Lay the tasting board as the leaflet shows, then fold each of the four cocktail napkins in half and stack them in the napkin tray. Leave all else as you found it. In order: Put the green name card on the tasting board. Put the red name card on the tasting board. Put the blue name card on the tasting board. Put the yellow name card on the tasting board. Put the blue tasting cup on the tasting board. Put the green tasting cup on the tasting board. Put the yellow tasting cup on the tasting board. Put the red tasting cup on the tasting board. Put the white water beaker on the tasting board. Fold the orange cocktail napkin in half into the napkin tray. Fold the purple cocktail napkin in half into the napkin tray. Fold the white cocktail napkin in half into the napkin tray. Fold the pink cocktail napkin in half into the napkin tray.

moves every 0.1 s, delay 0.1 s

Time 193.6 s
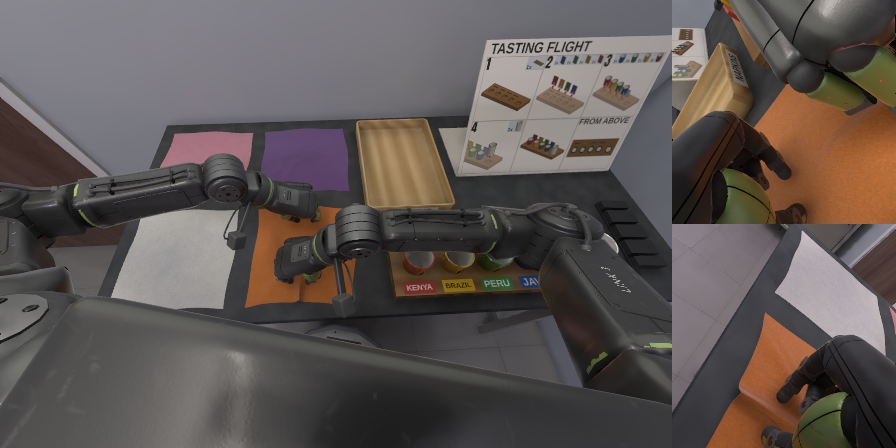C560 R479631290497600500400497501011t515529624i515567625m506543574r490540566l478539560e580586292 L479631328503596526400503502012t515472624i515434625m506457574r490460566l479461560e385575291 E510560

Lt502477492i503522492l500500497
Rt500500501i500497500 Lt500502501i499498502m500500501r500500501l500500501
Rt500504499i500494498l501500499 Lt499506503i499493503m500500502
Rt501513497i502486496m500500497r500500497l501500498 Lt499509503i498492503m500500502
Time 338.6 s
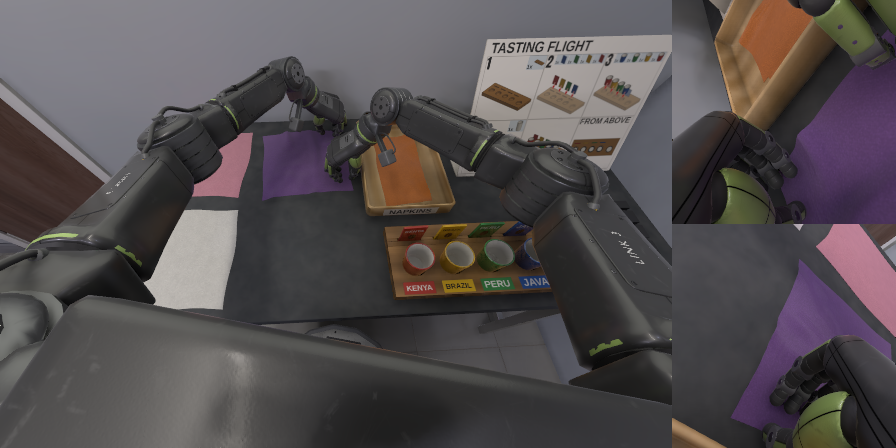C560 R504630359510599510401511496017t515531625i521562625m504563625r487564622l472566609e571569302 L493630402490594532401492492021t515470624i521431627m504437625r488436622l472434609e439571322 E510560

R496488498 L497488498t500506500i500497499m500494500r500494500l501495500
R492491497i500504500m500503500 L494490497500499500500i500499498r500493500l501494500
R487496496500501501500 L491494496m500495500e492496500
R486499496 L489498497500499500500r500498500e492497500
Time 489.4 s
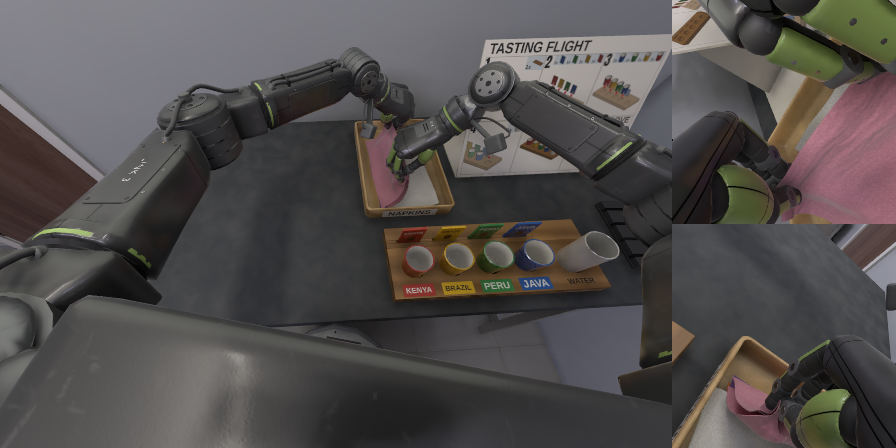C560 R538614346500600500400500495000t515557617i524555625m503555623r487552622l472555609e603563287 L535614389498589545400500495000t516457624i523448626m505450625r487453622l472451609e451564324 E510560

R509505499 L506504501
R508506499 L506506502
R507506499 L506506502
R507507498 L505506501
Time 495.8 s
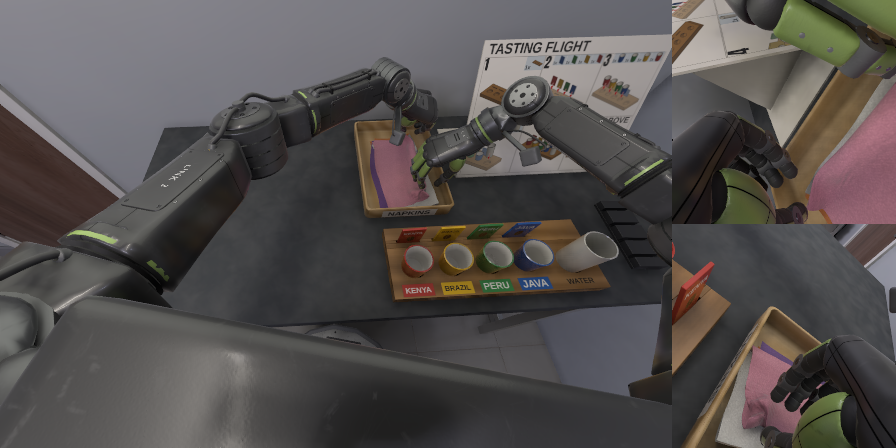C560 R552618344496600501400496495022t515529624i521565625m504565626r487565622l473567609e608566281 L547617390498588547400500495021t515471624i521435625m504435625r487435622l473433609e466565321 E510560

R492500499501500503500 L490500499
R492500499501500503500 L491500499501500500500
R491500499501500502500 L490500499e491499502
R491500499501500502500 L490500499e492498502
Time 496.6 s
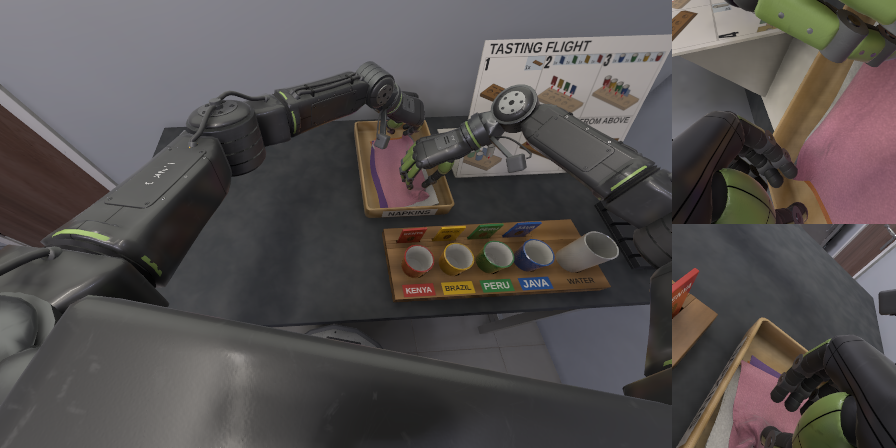C560 R545620345489599503401489495022t515529624i521565625m504565626r487565622l473567609e607569281 L540619391497588548400500495021t515471624i521435625m504435625r487435622l473433609e458566323 E510560

R497504499 L495504499
R498505499 L497506500501500500500
R499506499e498500502 L498507500
R500507498 L499507499
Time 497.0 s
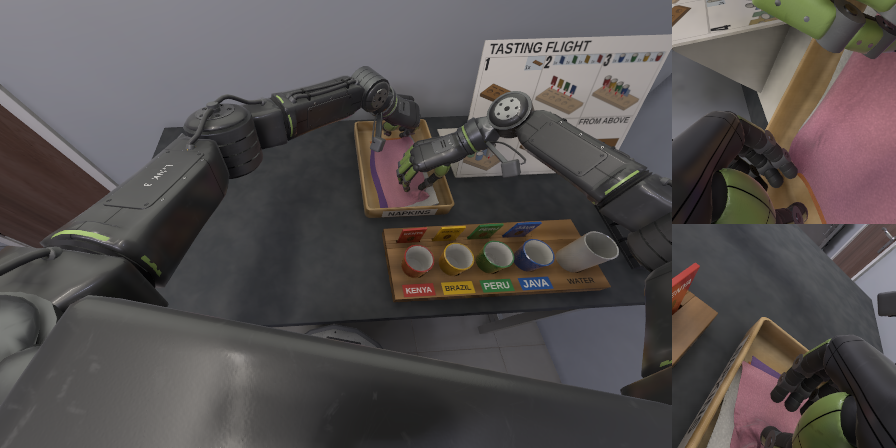C560 R544622345487599503401488495022t515529624i521565625m504565626r487565622l473567609e607570281 L539622391497587549400500495021t515471624i521435625m504435625r487435622l473433609e457568322 E510560

R501506498 L500506499
R501505498 L501505500
R502503497 L503503501501500500500
R503502496 L504501503502500500500
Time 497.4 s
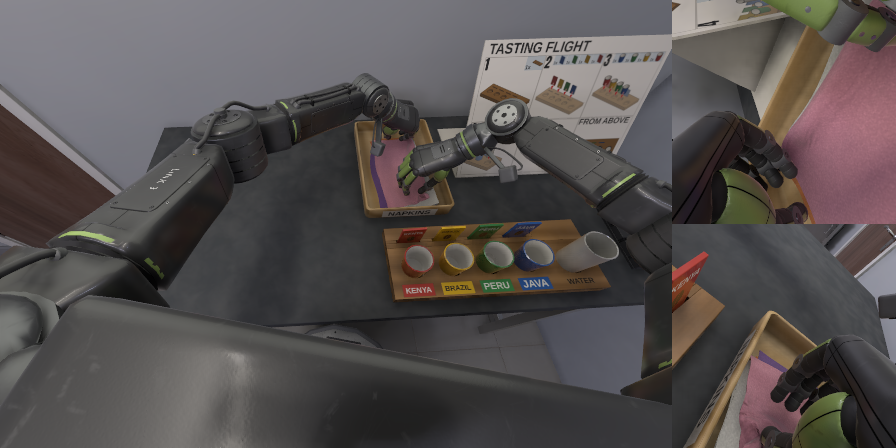C560 R545625344488599503401488495022t515529624i521565625m504565626r487565622l473567609e607571280 L540625392497587549400500495021t515471624i521435625m504435625r487435622l473433609e460569321 E510560

R504501495 L505500503503500500500
R505500494 L506499503
R505499494 L505499503502500500500
R505499494 L506499503503500500500
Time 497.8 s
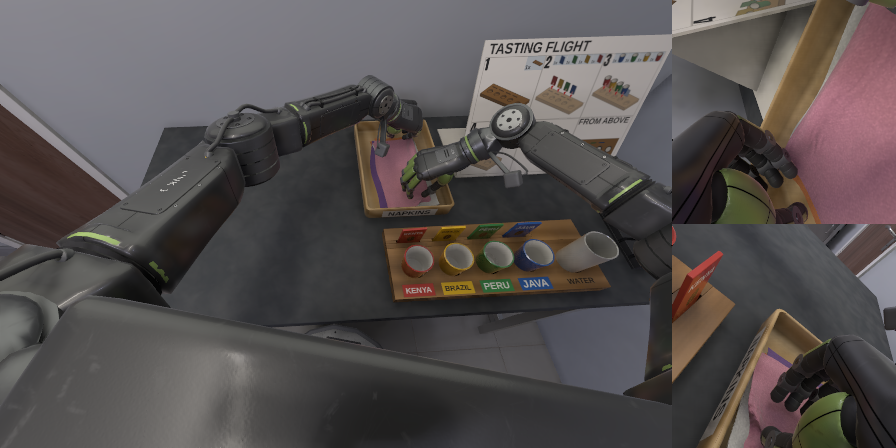C560 R548626342488599503401488495022t515529624i521565625m504565626r487565622l473567609e609571278 L543625394497585552400500495021t515471624i521435625m504435625r487435622l473433609e465569320 E510560

R505500494 L505500503
R504499495 L505499503502500500500
R504498495 L505499503503500500500
R502495496 L504498502
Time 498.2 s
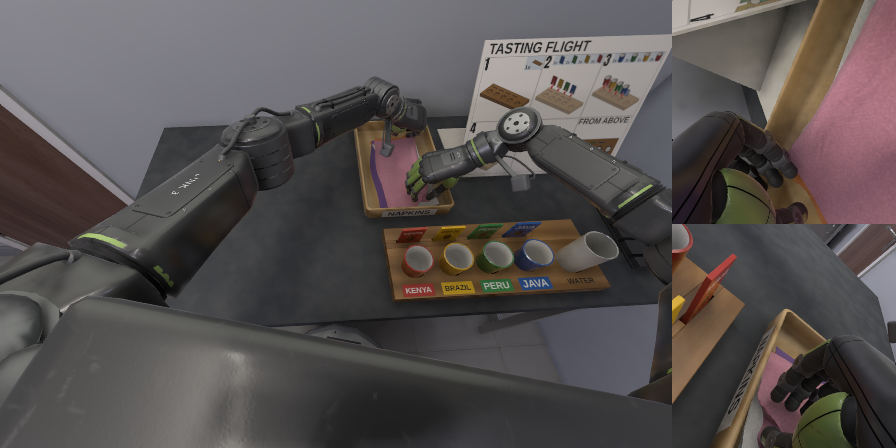C560 R550626340488599503401488495022t515529624i521565625m504565626r487565622l473567609e611571276 L546626397497583555400500495021t515471624i521435625m504435625r487435622l473433609e471569318 E510560

R500493498 L502495500
R499491499 L501492498501500499500
R498491499 L499490498
R498491499 L498490498
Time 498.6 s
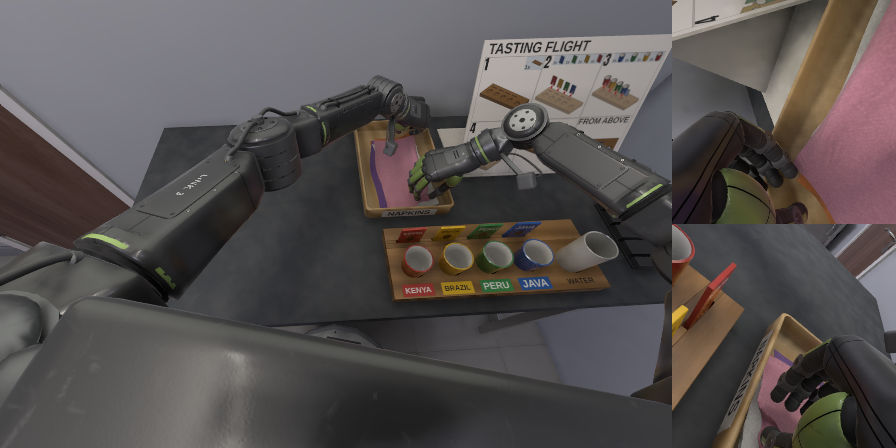C560 R550623340488599503401488494022t515529624i521565625m504565626r487565622l473567609e611570276 L547623397497583556400500495021t515471624i521435625m504435625r487435622l473433609e472568318 E510560

R499491499 L498490497
R499492499 L498491497
R499493499 L498492498
R499495499 L499493498
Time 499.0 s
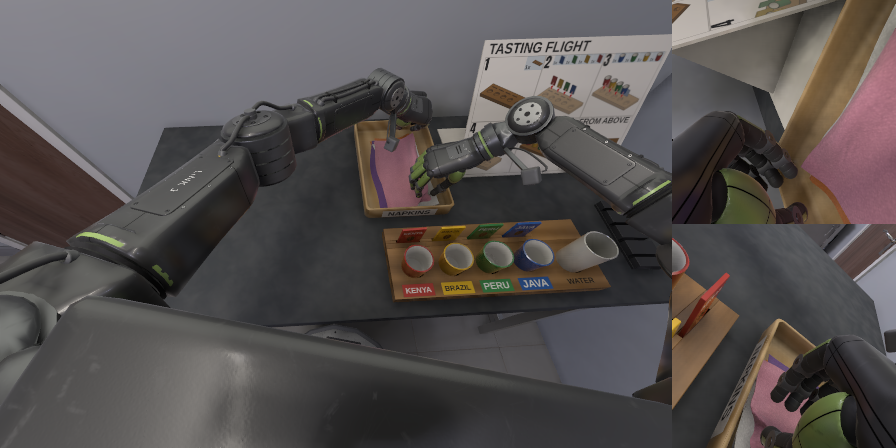C560 R550620340488599503401488495022t515529624i521565625m504565626r487565622l473567609e612569276 L547620397497583556400500495021t515471624i521435625m504435625r487435622l473433609e470567319 E510560

R499496499 L499495498
hold
L498498498
hold
hold
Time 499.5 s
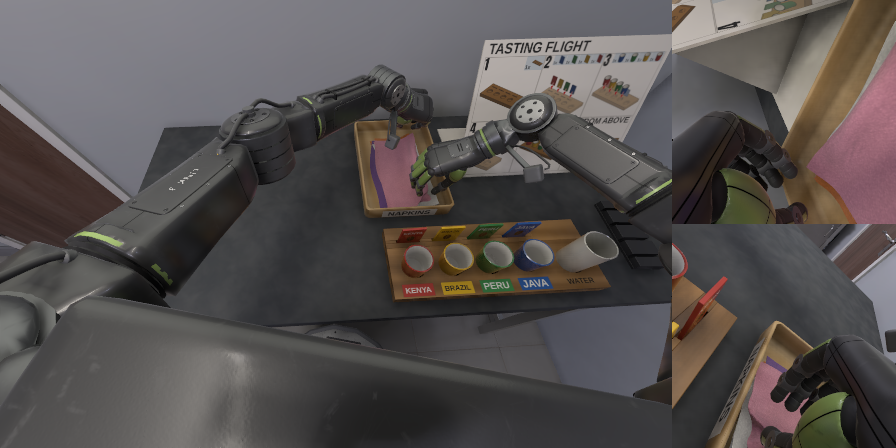C560 R550619340488599503401488495022t515529624i521565625m504565626r487565622l473567609e612568276 L547619397497583556400500495021t515471624i521435625m504435625r487435622l473433609e470566319 E510560

R496496500500500499500 L495495496
R494493501 L491491495499500500500
R492490501500500498500 L487487494498500500500
R490489501499500497500 L485484493497500500500
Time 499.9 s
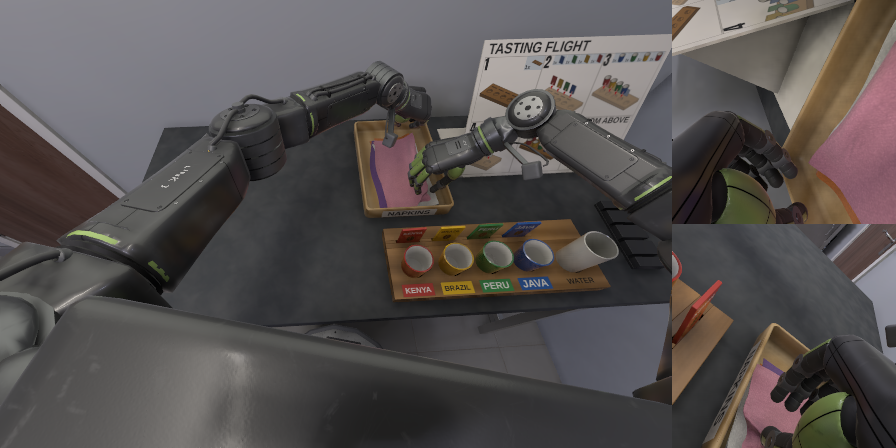C560 R549617340489599503401489495022t515529624i521565625m504565626r487565622l473567609e611567277 L544616396497584555400500495021t515471624i521435625m504435625r487435622l473433609e464565321 E510560

R490488501499500497500e494490510 L484483492e478490507
R490488501500500497500 L484484492498500500500e480490506
R490487502500500497500 L484484493497500500500e482492504
R490488501499500497500 L484484493497500500500e483493503
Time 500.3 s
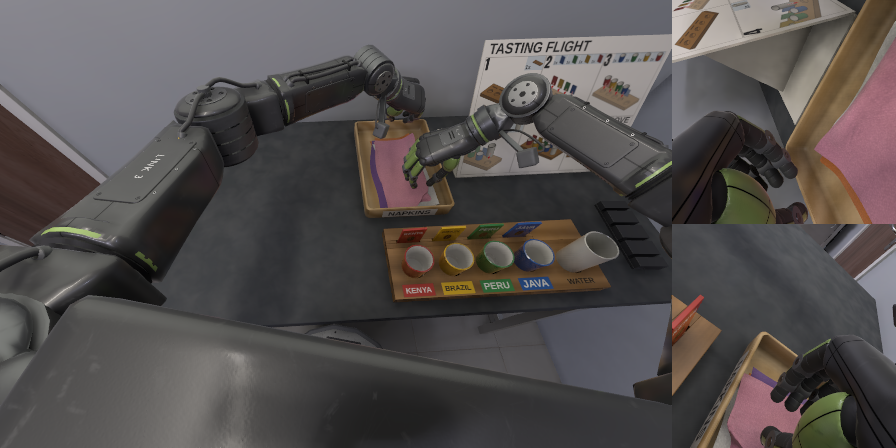C560 R545612341494600502400494495022t515529624i521565625m504565626r487565622l473567609e610563280 L538609393497586552400500495021t515471624i521435625m504435625r487435622l473433609e454561324 E510560

R490488501499500497500 L485484493497500500500
R490488501500500497500 L485484494497500499500
R491490501500500497500 L486486494
R492491501499500498500 L488488495498500500500
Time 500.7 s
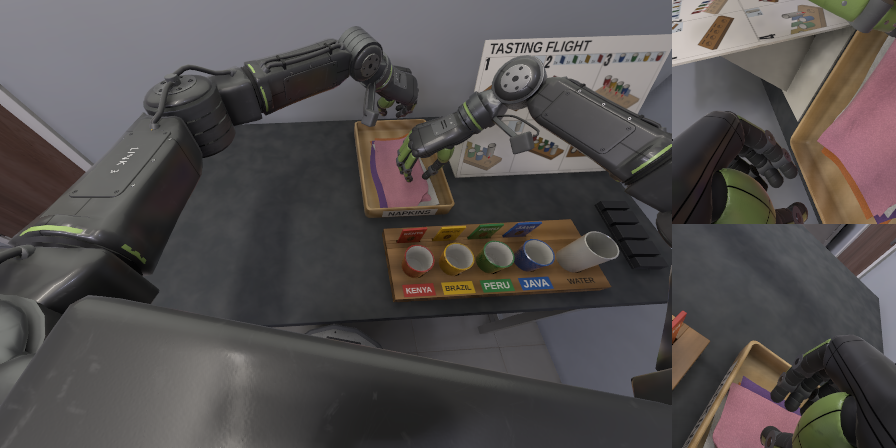C560 R541607342498600501400498495022t515529624i521565625m504565626r487565622l473567609e607560284 L532603390498587549400501495021t515471624i521435625m504435625r487435622l473433609e447558325 E510560

R494493500499500499500 L491491496
R496495500500500499500 L494493496499500500500
R498496500
hold
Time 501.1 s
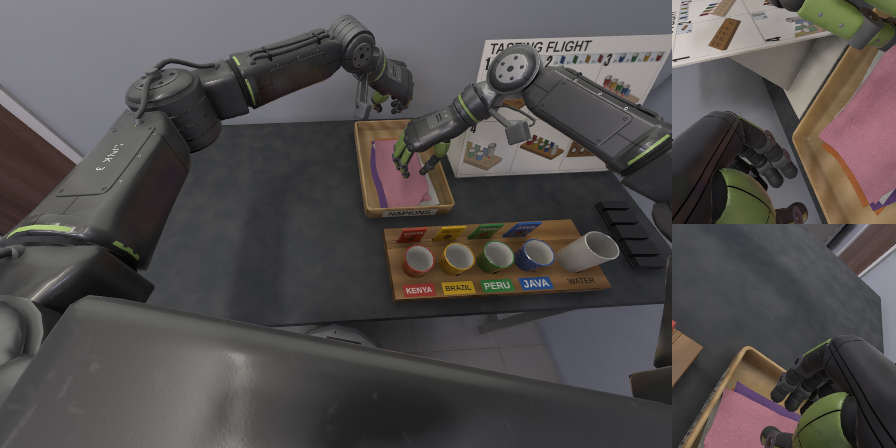C560 R540606343500600500400500495022t515529624i521565625m504565626r487565622l473567609e606559285 L529600389498588547400500495021t515471624i521435625m504435625r487435622l473433609e444557325 E510560

hold
R499499499 L499499499
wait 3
L500499499
hold
hold
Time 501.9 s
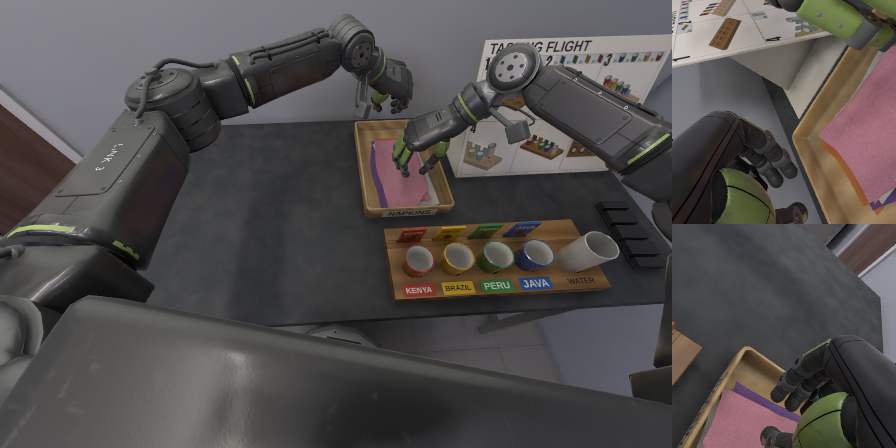C560 R540605343500600500400500495022t515529624i521565625m504565626r487565622l473567609e606559285 L529601389497588547400500495021t515471624i521435625m504435625r487435622l473433609e444557325 E510560

hold
R500496498t500488500i500512500m500512499r500511500l500512500 L493495496t500512500i500488500m500488500r500489500l500488500
R501493497501500500500t500476500i500524500m500519500r500520500l500524499 L487491492t500524500i500476500m500481500r501480500l500476500
R501489496502500500500t500466500i500533500m500533500r500531500l498529496 L481486489t500534500i500466500m500466500r500470500l498471496
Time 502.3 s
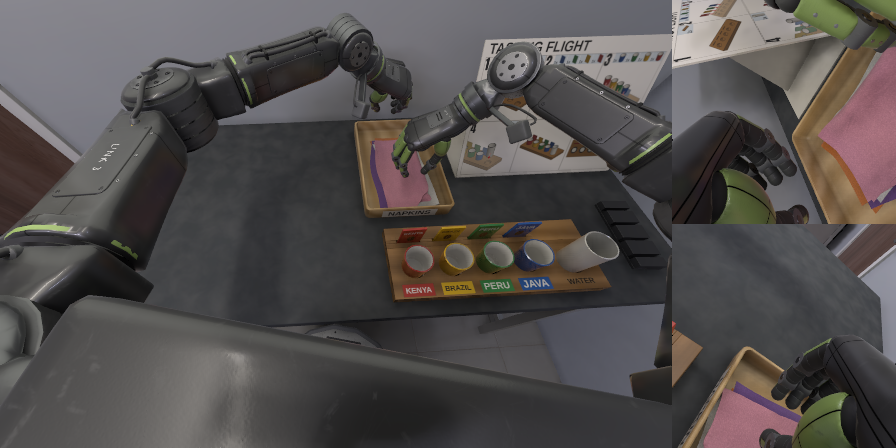C560 R540604342500600501400500495043t515518624i521576626m504576625r487575622l472580610e606558284 L527599388497588547400500495043t515482625i521424626m504425625r487425622l472420610e440556325 E510560

R501487495502500500500t500473499i500527499m500528500r501527500l500522494 L477483486t500530498i500473499m500471500r500473500l500478494
R502486495502500500500t500481498m500521499r500519499l500513494 L475483485m500479500r500481499
R503486495i500508498r500510499l501507496 L475487485i500493498m500491499r500490499l501493496
R503487496502500500500r500506499 L475491485r500494499l500494497e474492495
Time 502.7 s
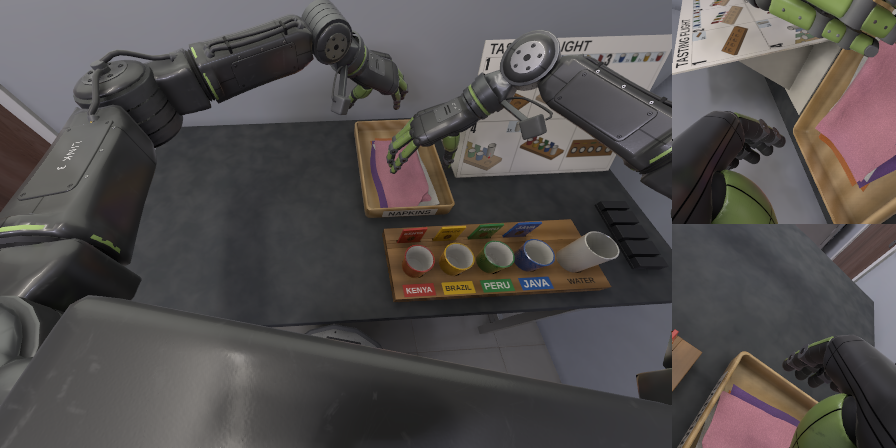C560 R541599341500600503400500494096t515489623i521604625m504605625r487604622l472601604e609556283 L517593382498588547400500495096t515511623i521397625m504395626r487396622l473400605e428554324 E510560

R503487496502500500500r500503500e504493497 L475493484499500500500e474495493
R503487494502500500500 L474494483e474499492
R503488494502500500500 L473496483499500500500e474498491
R505490493502500500500 L473497482
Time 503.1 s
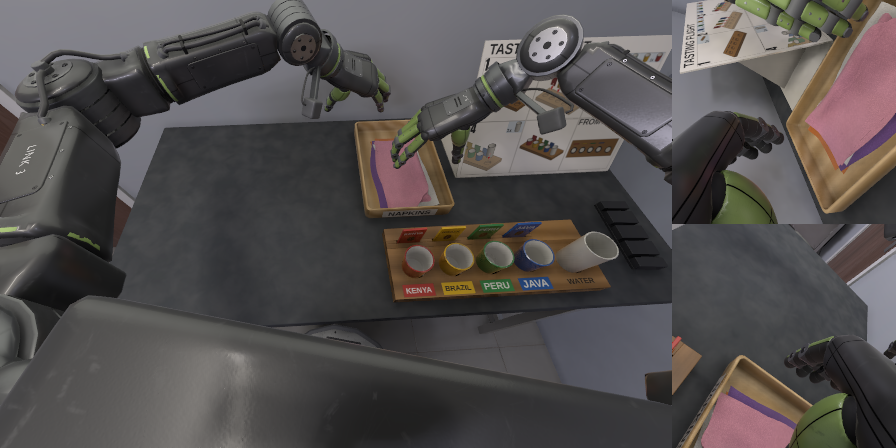C560 R543594339500600507400500495096t515488623i521606624m504606625r487607622l473602604e611554280 L505590375498588547400500495096t515512623i521395624m504394625r487393621l472396603e415551320 E510560

R505489492502500500500 L474496482499500500500
R505490492502500500500 L474495483499500500500
R506492492502500500500 L473497483
R507492491503500500500 L474497483499500500500
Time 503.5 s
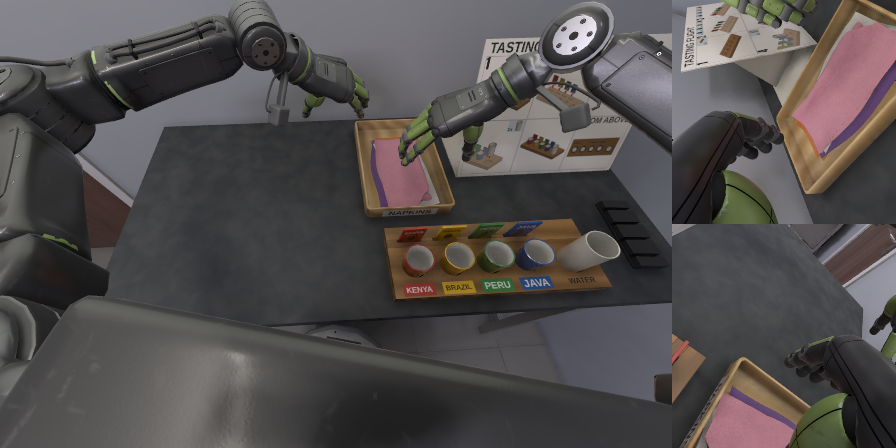C560 R546589336499600510400500494096t515488623i521606624m504606625r487607622l473602604e615552277 L494589368498589546400500495096t515512623i521395624m504394625r487393621l472396603e403551314 E510560

R508492490503500500500 L474496483
R507492490502500500500 L474496483499500500500
R507492490502500500500 L474496483
R508493490503500500500 L474496483499500501500
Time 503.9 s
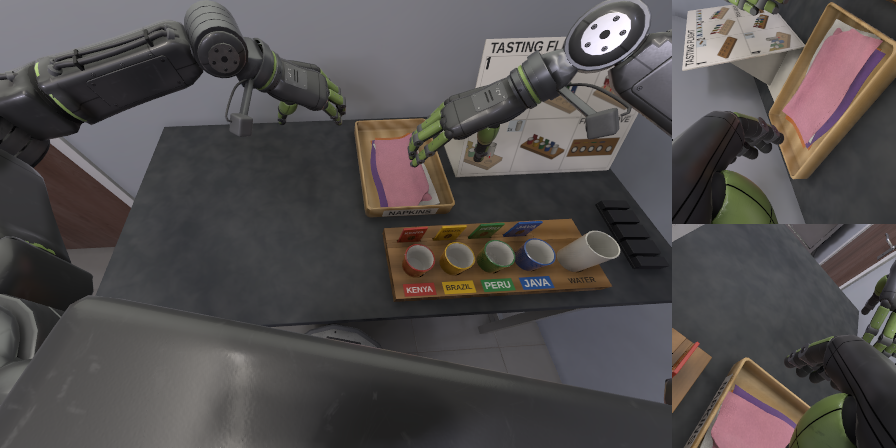C560 R549586332499599514400500495096t515488623i521606624m504606625r487607622l473602604e618551272 L482587361498589545400501495096t515512623i521395624m504394625r487393621l472396603e392551306 E510560

R507493490503500500500e508495488 L474496483
R508493490502500500500 L474496483499500500500
R508493490502500500500 L474496483
R507494490503500500500 L474497482499500500500
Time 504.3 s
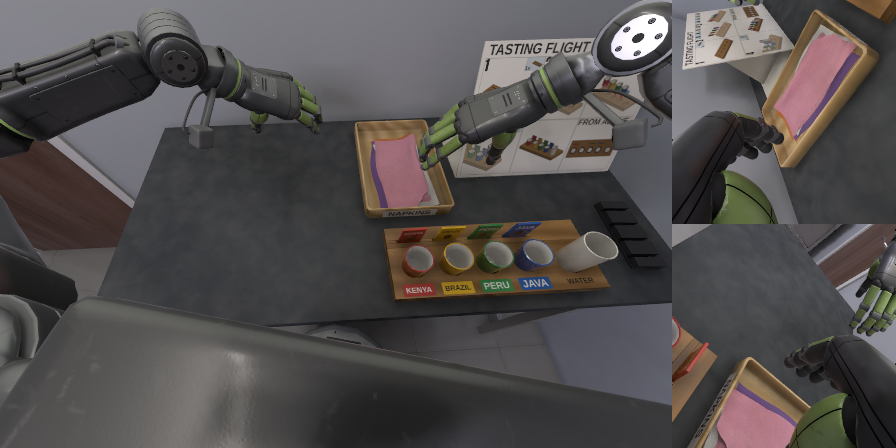C560 R553584329499598518400500495096t515488623i521606624m504606625r487607622l473602604e622550267 L470587353498590544400500495096t515512623i521395624m504394625r487393621l472396603e383550296 E510560

R507493490503500500500 L474496483
R508492490502500500500 L474496483499500500500
R508493490502500501500 L475496483
R507494491502500501500 L478497485499500500500
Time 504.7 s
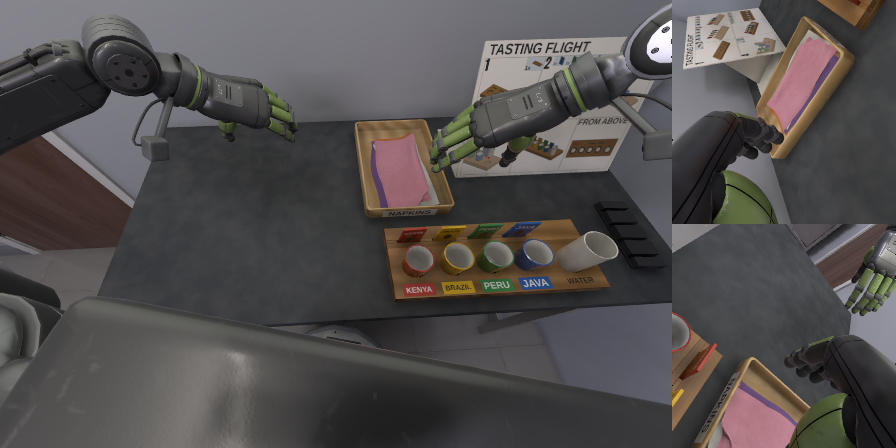C560 R556581325499598522400500495096t515488623i521606624m504606625r487607622l473602604e625550261 L459585346498590543400501495096t515512623i521395624m504394625r487393621l472396603e375550284 E510560

R505494492502500500500 L481497487
R504495494 L486498490
R503497496501500500500 L490498493499500501500
R502498498
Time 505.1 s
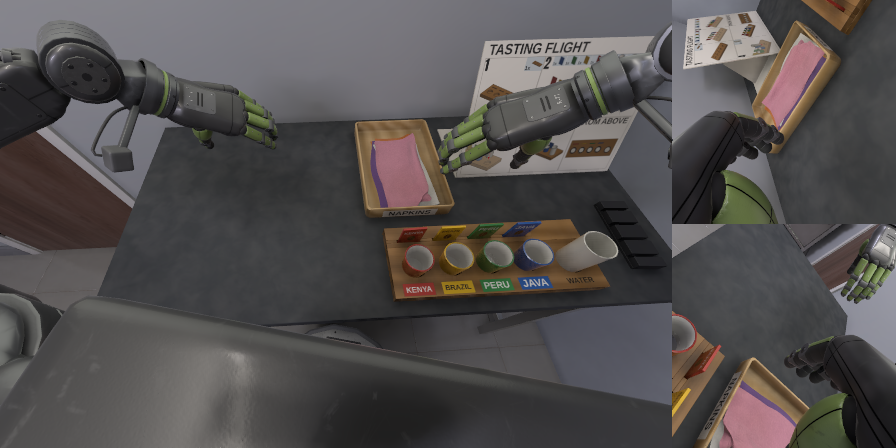C560 R558580323499597524400500495096t515488623i521606624m504606625r487607622l473602604e627550258 L452585342498590543400500495096t515512623i521395624m504394625r487393621l472396603e372549277 E510560

R501499499 L499499499
L500499499
hold
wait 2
L501499499
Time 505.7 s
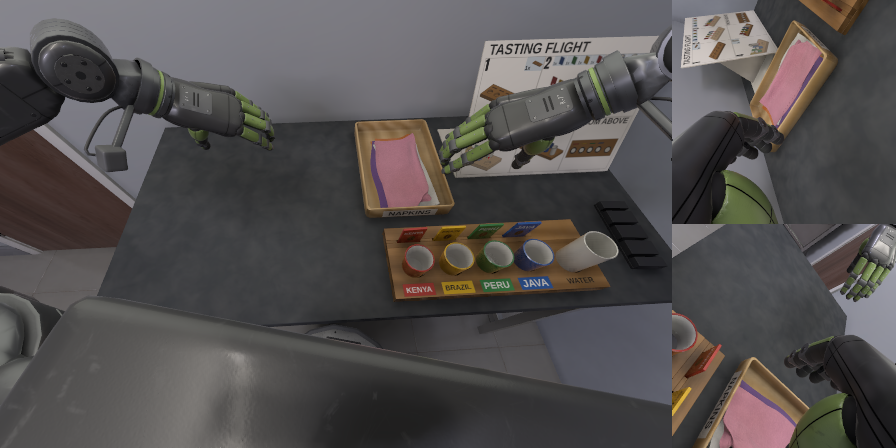C560 R558579323499597524400500495096t515488623i521606624m504606625r487607622l473602604e627550258 L452585342497591542400500495096t515512623i521395624m504394625r487393621l472396603e371549276 E510560

R501500498
hold
R501499499
hold
hold
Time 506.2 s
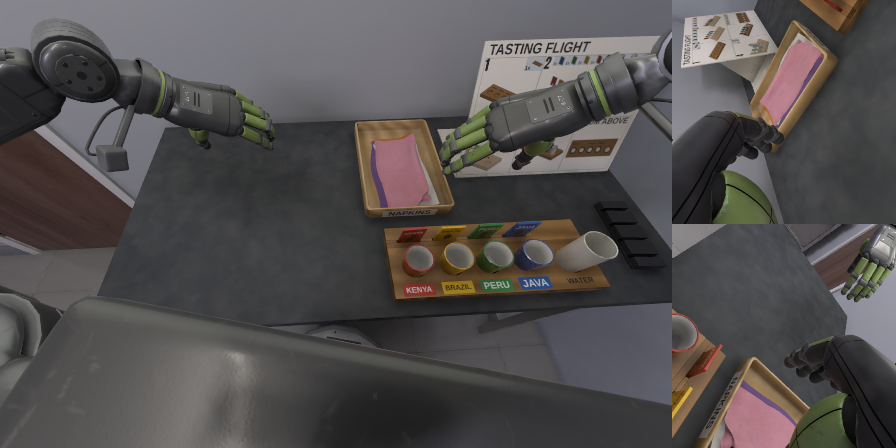C560 R558580323499597524400500495096t515488623i521606624m504606625r487607622l473602604e627550257 L452585342497591542400500495096t515512623i521395624m504394625r487393621l472396603e371549276 E510560

hold
hold
hold
hold
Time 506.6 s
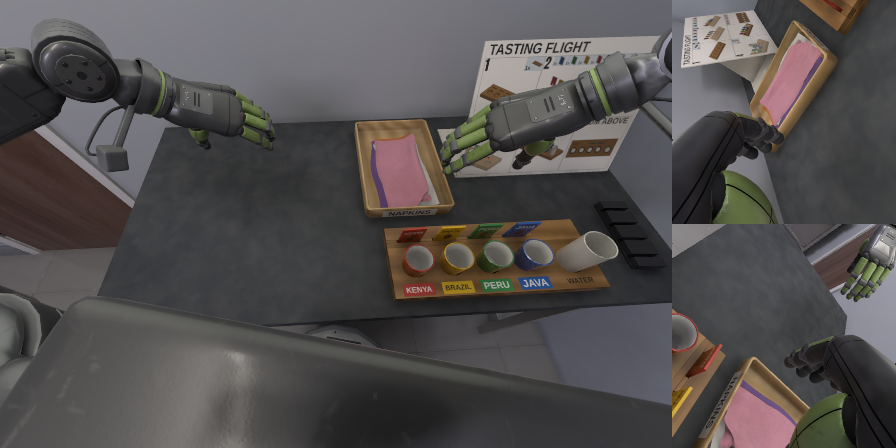C560 R558580323499597524400500495096t515488623i521606624m504606625r487607622l473602604e627550257 L452585342498591542400500495096t515512623i521395624m504394625r487393621l472396603e371549276 E510560

hold
hold
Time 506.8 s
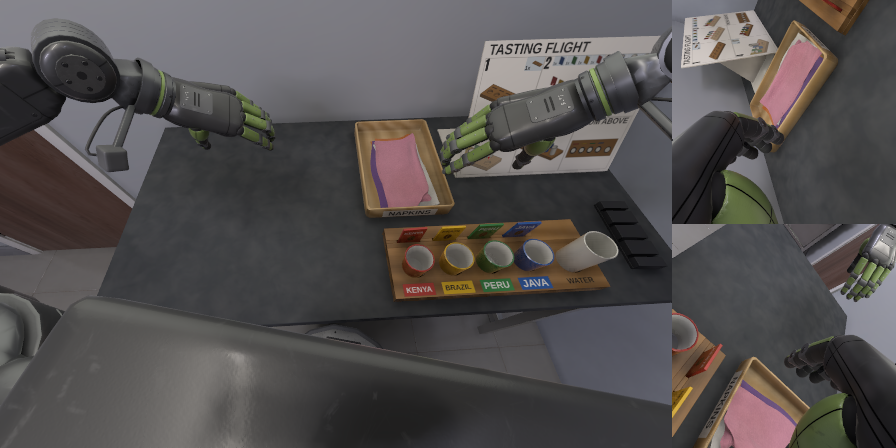C560 R558580323499597524400500495096t515488623i521606624m504606625r487607622l473602604e627550257 L452585342498591542400500495096t515512623i521395624m504394625r487393621l472396603e371549276 E510560

hold
hold
hold
hold
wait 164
done
